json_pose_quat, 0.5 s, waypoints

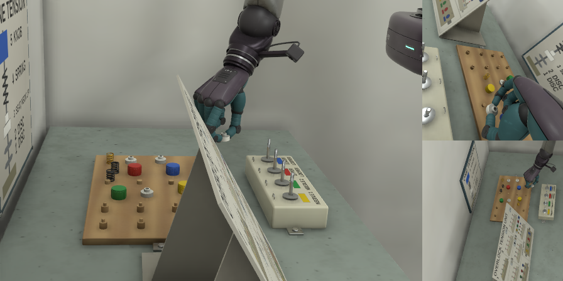R 440 -22 75, 1 0 -100, 64 77 1, 7, tips 18 31 106, 18 62 108, 7 45 63, -10 41 57, -22 41 51. Base. Camera 511 1062 423, -4 -95 -30, -100 3 5
{"arm": {"position": [0.440, -0.022, 0.075], "rotation": [0.002, 0.342, 0.940, 0.002], "gripper": 0.007, "thumb": [0.018, 0.031, 0.106], "index": [0.018, 0.062, 0.108], "middle": [0.007, 0.045, 0.063], "ring": [-0.010, 0.041, 0.057], "little": [-0.022, 0.041, 0.051]}, "base": [0.000, 0.000, 0.000]}

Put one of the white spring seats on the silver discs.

{"arm": {"position": [0.366, 0.077, 0.082], "rotation": [0.000, 0.341, 0.940, 0.002], "gripper": 0.000, "thumb": [0.019, 0.039, 0.103], "index": [0.020, 0.053, 0.104], "ring": [-0.010, 0.043, 0.056], "little": [-0.021, 0.040, 0.052]}}
